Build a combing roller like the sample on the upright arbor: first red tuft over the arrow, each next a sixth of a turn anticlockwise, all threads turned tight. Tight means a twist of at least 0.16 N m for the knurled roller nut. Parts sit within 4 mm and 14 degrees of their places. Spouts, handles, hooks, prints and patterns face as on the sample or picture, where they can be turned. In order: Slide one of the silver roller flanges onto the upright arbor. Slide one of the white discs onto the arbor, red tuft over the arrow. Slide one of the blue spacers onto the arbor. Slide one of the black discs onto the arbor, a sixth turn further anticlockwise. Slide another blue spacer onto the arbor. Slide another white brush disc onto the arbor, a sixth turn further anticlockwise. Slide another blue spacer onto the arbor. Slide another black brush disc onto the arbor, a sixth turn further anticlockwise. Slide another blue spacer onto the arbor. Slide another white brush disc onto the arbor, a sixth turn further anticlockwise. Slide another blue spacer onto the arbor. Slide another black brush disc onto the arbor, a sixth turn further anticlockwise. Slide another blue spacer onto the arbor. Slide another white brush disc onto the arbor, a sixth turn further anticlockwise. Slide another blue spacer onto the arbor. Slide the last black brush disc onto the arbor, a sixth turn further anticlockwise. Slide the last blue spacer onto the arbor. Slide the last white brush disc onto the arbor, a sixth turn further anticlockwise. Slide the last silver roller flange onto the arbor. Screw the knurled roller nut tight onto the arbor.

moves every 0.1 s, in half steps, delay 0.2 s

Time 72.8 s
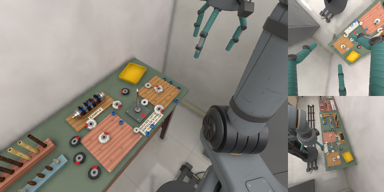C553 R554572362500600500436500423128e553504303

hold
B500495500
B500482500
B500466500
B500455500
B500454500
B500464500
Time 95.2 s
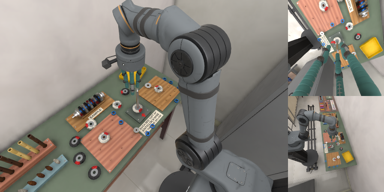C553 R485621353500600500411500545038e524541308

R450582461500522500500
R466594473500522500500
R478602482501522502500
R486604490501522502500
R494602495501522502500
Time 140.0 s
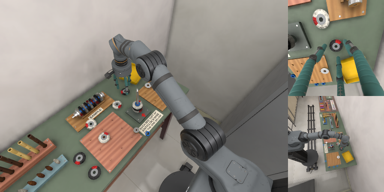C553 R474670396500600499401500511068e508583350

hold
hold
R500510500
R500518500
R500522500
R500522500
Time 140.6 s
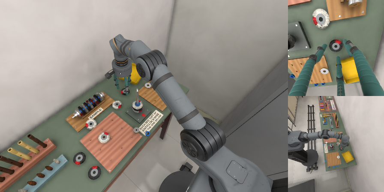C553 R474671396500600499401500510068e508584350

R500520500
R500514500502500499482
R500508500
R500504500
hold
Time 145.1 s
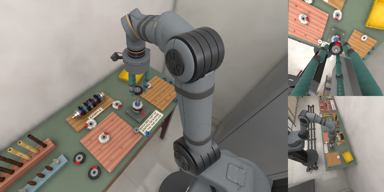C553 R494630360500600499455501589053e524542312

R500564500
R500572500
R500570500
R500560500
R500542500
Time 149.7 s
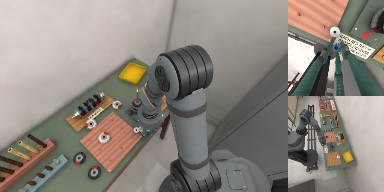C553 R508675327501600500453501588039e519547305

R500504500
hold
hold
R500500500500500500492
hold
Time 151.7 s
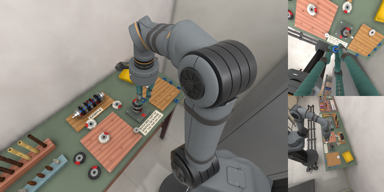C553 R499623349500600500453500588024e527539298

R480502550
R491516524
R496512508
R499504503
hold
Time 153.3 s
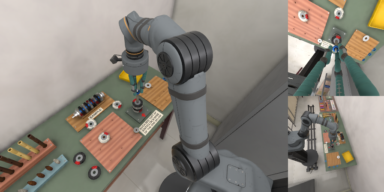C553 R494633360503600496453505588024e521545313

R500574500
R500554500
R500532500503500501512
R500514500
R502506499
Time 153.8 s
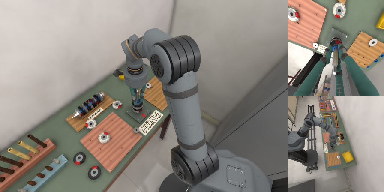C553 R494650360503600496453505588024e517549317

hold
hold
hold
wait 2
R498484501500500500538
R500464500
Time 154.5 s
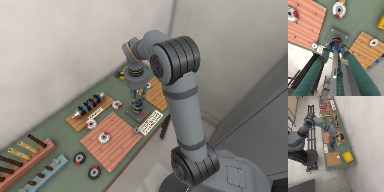C553 R494652360503600497453504588037e517550317

R500434500
R502410499
R500398500498496501500
R496398499498490501500
R477416493496484501500
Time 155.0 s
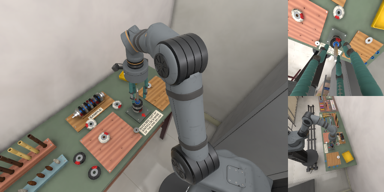C553 R494636360502600498453503588062e521545312

R457440482496478501500
R431476474496472501500
R409510466497468503500
R403534464497466503500
R407544464497466505500
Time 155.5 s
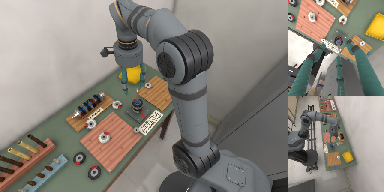C553 R483620356502600496437504577075e516546312

R409552466497468505500
R412556467498468507500
R414562466498466507500
R419566469498466507500
R423572470498468507500
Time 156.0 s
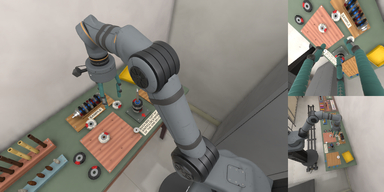C553 R459633346500600493416504554075e502554313

R428576470498468507500
R435582472499468509500
R444586476499468509500
R460582481500472508500
R475574487500476506500
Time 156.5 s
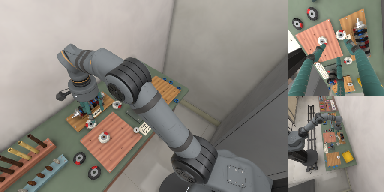C553 R440653338498599490404500526075e488567313

R487554493499484504500
R495534497501490504500
R497514499
hold
hold
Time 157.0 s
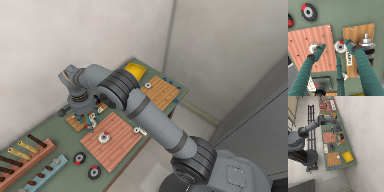C553 R436668335496599490400497510075e485572313

hold
hold
hold
R500508500
R500518500
R499524498
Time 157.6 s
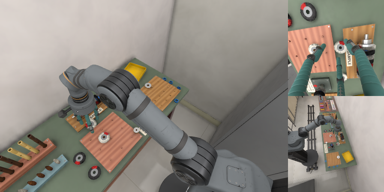C553 R435668335496599490401497510075e485572313

R499522496
R499518498
R499514498
R500510500498500501500
hold
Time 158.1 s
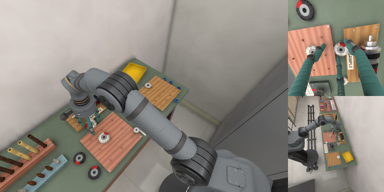C553 R435674335496599490401497510075e483575314

hold
R499500498
R499500498500500500485
hold
hold
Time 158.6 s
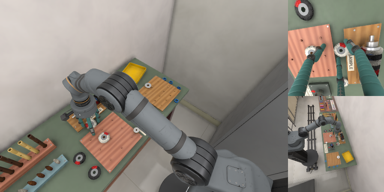C553 R435675334496599489401497510075e483575314

hold
hold
hold
R500500500500500500495
hold
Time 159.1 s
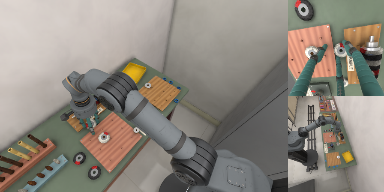C553 R435675334496599489401497510063e483575314

hold
hold
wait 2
R501484502
R504464505
R511436509
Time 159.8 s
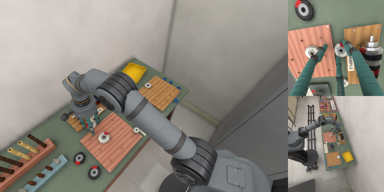C553 R435674335496599489401497510062e484575314

R521414512
R535406516
R548408518
R560414523497500497500e542458501
R569420525496502493500e544464505
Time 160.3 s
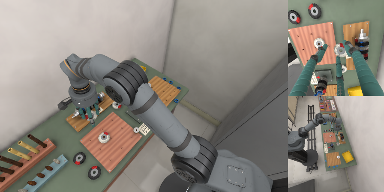C553 R442652338495599490401496510062e492562313

R575428525496502493500
R582432527493504492500
R586436527491504492500
R586438525493504492500
R588444525493504490500
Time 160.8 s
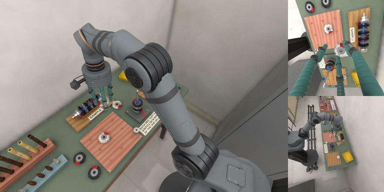C553 R462632346499599485401501513062e506552316

R590446526493504490500
R593452529493504492500
R593462529493504492500
R583480524493502492500
R567500519494502494500
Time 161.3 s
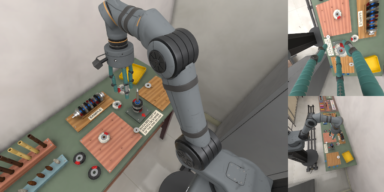C553 R486618353505598480402508516062e519547321

R541516510496502495500
R518520505
R503514501499500498500
hold
hold
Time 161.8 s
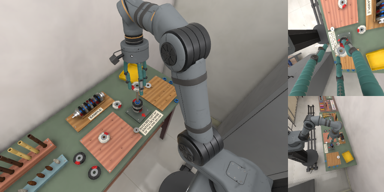C553 R496621356508597477402512517062e523547324

hold
hold
R500510500
R501520502499502498500
R501526502
R501530502
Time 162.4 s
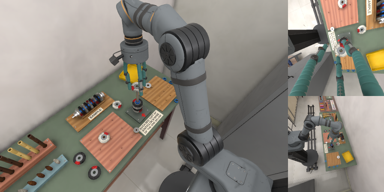C553 R496622356508597477402512517062e522547324

R500530500
R500534500
R498548501
R500564500
R500572500
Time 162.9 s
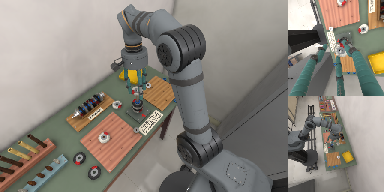C553 R496631356508597477402513518062e521549325

R500568500
R500548500
R500530500501500502513
R500514500
hold
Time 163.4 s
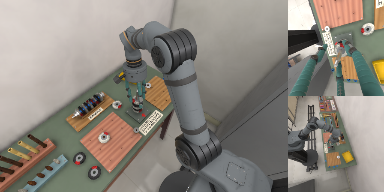C553 R496647356508597476402513518062e518552328

R500500500
hold
hold
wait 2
R500482500
R500460500
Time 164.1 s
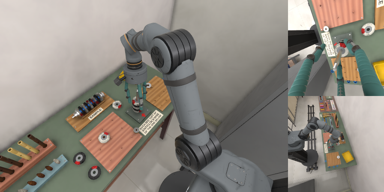C553 R496648356508597476402512518076e518552328

R501430502
R503406501499502498466
R507394502503510497500
R516400505505522496500
R545426515507530496500
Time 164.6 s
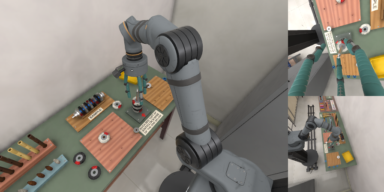C553 R496631356508597477403512519075e522547324

R574458527506534494500
R592490534506536494500
R599512536507538496500
R597528534509538495500
R595538535509538495500
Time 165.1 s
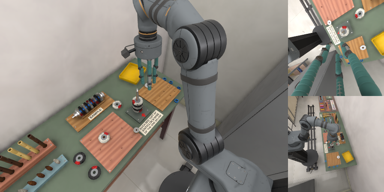C553 R510618362506598482411514544041e531543322

R591546534509536495500
R588552533510536497500
R582560529510538497500
R578568528510538497500
R569578525510538497500e519518521
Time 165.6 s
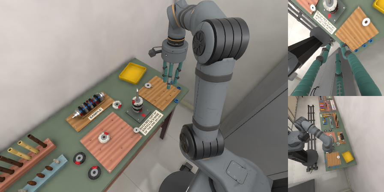C553 R537631372503599489436511576042e543542324

R557586522510538499500
R543594516510536499500
R533596513510536499500
R519590509508532500500
R508580506506528500500
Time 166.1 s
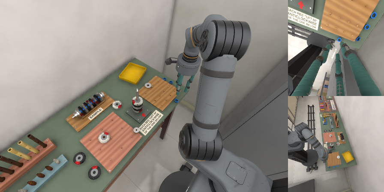C553 R553654378501600495466505594042e549549333

R501556502506520500500
R498534501504512501500
R498514501
hold
hold
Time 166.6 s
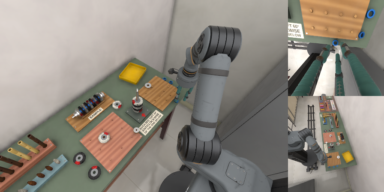C553 R555669379500600499486501599042e550554337

R500500500
hold
hold
R500508500
R500518500
R500522500
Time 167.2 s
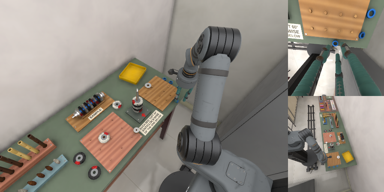C553 R555670379500600500486500599042e550554338

R500522500
R499520498
R500514500
R500508500
R501504502
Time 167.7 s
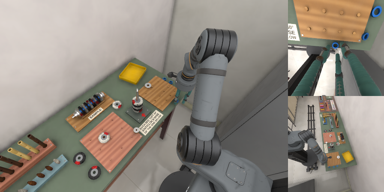C553 R555676379500600499486500599042e550557340

R500502500
hold
R500500500500500500485
hold
hold
hold
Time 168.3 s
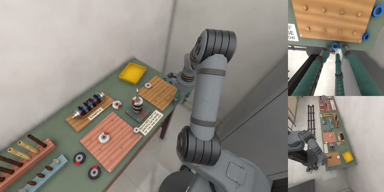C553 R555676379500600500486500599039e550558341

R500500500500500500493
hold
hold
hold
hold
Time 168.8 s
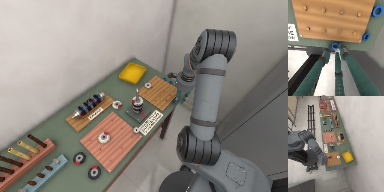C553 R555676379500600500486500599030e550558341

hold
R500482500
R496460499
R484434495
R469416489
R448410483
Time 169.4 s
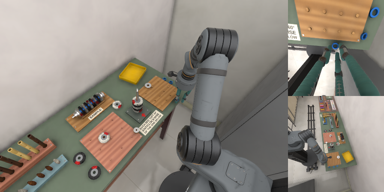C553 R554670379500600500486500599030e549553336

R434414477
R423420474
R420426473
R416430474
R414432473
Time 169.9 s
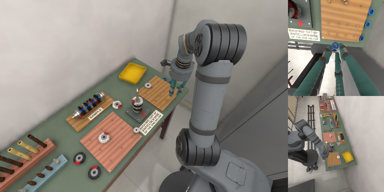C553 R539647373500600500486500599029e540544320

R411434471
R411436471
R409440472
R409444470
R416456472
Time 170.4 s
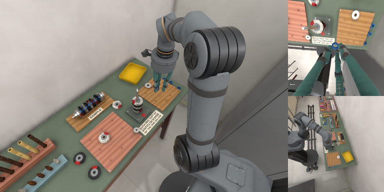C553 R516629365500600500486500599029e531541310

R428468477
R452490486
R472506492
R489510497
hold
